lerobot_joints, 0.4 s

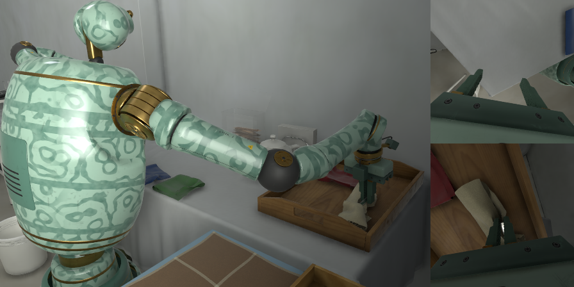R joints 54 58 -17 66 94 -112 35, 555 -586 43, 17 -2 -99, -16 -99 -1, 8. L joints 20 113 -13 132 125 -81 15, 369 392 134, 1 0 -100, -71 -71 0, 81. Torso joints 197. Base. Camera -332 -884 495, 68 66 -31, 69 -72 -5
{"right_j1.pos": 53.9, "right_j2.pos": 57.6, "right_j3.pos": -16.8, "right_j4.pos": 66.3, "right_j5.pos": 93.6, "right_j6.pos": -112.4, "right_j7.pos": 34.7, "right_grip.pos": 8, "left_j1.pos": 19.8, "left_j2.pos": 112.9, "left_j3.pos": -13.4, "left_j4.pos": 132.5, "left_j5.pos": 125.0, "left_j6.pos": -80.7, "left_j7.pos": 14.6, "left_grip.pos": 74, "t1.pos": 196.6, "forward.pos": 0.0, "left.pos": 0.0, "turn_left.pos": 0.0}

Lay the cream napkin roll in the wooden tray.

{"right_j1.pos": 56.2, "right_j2.pos": 56.4, "right_j3.pos": -17.7, "right_j4.pos": 63.8, "right_j5.pos": 92.8, "right_j6.pos": -113.3, "right_j7.pos": 34.6, "right_grip.pos": 8, "left_j1.pos": 19.7, "left_j2.pos": 112.9, "left_j3.pos": -13.3, "left_j4.pos": 132.4, "left_j5.pos": 125.0, "left_j6.pos": -80.7, "left_j7.pos": 14.6, "left_grip.pos": 74, "t1.pos": 196.6, "forward.pos": 0.0, "left.pos": 0.0, "turn_left.pos": 0.0}
